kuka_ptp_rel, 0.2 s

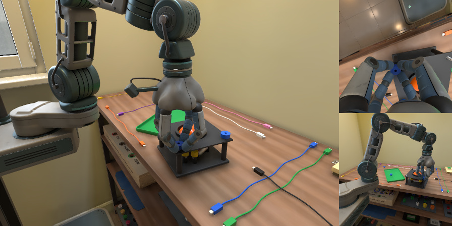R joints 39 28 14 101 0 65 -88, 336 -449 98, 0 0 -100, 93 37 0, 18, tips 0 -19 157, 19 0 157, 0 19 157, -18 0 157. Torso joints 572. Base. Camera 95 -787 345, 50 78 -38, 83 -55 -3

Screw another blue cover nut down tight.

PTP_REL {A1 -2.64, A2 3.61, A3 0.73, A4 -0.85, A5 -0.02, A6 0.08, A7 22.70}
GRIP(3.3)
SET_thumb({thumb_x 0.0, thumb_y 1.2, thumb_z -0.7})
SET_index({index_x -2.0, index_y 0.0, index_z -1.1})
SET_middle({middle_x 0.0, middle_y -1.7, middle_z -1.2})
SET_ring({ring_x 2.2, ring_y 0.0, ring_z -1.2})
